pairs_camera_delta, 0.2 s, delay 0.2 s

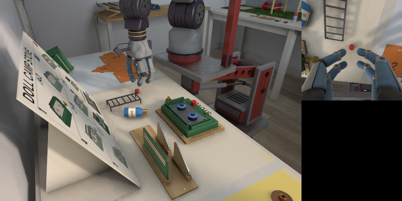R -38 -79 802, 4 86 52, -59 -40 70, 25, tips 18 -21 146, 18 21 146, -18 21 146, -18 -20 146. Base. Camera 393, -4 -86 -51

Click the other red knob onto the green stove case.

position x=+1 y=+29 z=+18 rotation rx=+0.0 ry=+0.0 rz=+0.0 grip=-10 thumb thumb_x=+0 thumb_y=+5 thumb_z=+0 index index_x=+0 index_y=-5 index_z=+0 middle middle_x=+0 middle_y=-4 middle_z=+0 ring ring_x=+0 ring_y=+4 ring_z=+0
